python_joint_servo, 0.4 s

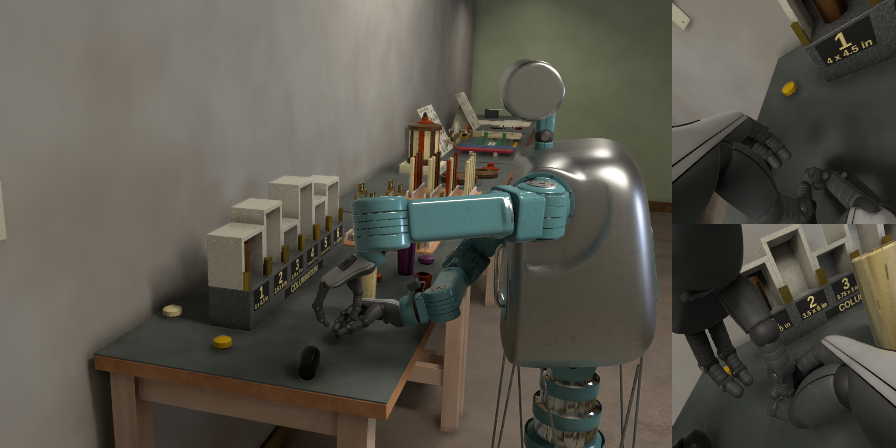R joints 48 -11 -90 83 -35 -82 159, 470 199 26, 59 71 -39, 77 -64 2, 0, tips 15 40 124, 21 55 125, 4 53 125. L joints 102 42 -107 127 51 -98 125, 470 207 59, 0 0 -100, -79 -62 1, 48, tips 16 -16 124, 21 -79 125, 4 -78 125. Torso joints 238. Base. Camera 42 1526 612, 31 -92 -25, -95 -32 1
right.servo_j([0.835, -0.188, -1.566, 1.445, -0.610, -1.438, 2.781])
right.gripper.move(0.000)
right.move_thumb(0.015, 0.040, 0.124)
right.move_index(0.021, 0.055, 0.125)
right.move_middle(0.004, 0.053, 0.125)
left.servo_j([1.782, 0.733, -1.864, 2.208, 0.889, -1.707, 2.185])
left.gripper.move(0.048)
left.move_thumb(0.016, -0.016, 0.124)
left.move_index(0.021, -0.079, 0.125)
left.move_middle(0.004, -0.078, 0.125)
torso.move(0.238)
base.move(0.000, 0.000, 0.000)

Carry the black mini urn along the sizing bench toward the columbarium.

right.servo_j([0.831, -0.188, -1.567, 1.459, -0.612, -1.450, 2.773])
right.move_thumb(0.017, 0.053, 0.120)
right.move_index(0.020, 0.046, 0.123)
right.move_middle(0.005, 0.047, 0.123)
left.servo_j([1.798, 0.728, -1.868, 2.212, 0.903, -1.714, 2.189])
left.move_thumb(0.015, -0.016, 0.124)
left.move_index(0.022, -0.078, 0.125)
left.move_middle(0.004, -0.078, 0.126)
